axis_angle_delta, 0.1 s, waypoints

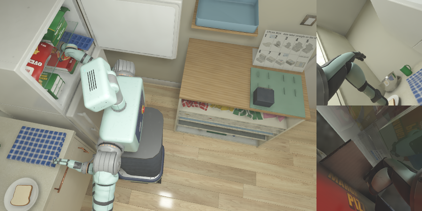R 606 -497 1229, 78 -28 -56, 53 -19 83, 0, tips 18 37 68, 15 38 104, 5 36 63. L 315 229 1115, 88 1 -47, -47 0 -88, 81, tips 13 26 94, 17 -104 94, 4 -104 95. Base. Camera -231 382 2250, 5 -44 -90, -100 -10 -1

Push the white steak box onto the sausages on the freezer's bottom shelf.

right position: 1.6 -0.2 0.0; rotation: 0.58 0.69 -0.43 0.1; thumb: -0.1 -0.1 0.0; index: -0.1 0.5 0.1; middle: 0.0 0.0 0.0
left position: 0.1 0.0 0.0; rotation: 0.29 -0.29 -0.91 0.4; thumb: 0.0 0.0 0.0
base: 0.0 0.0 0.0
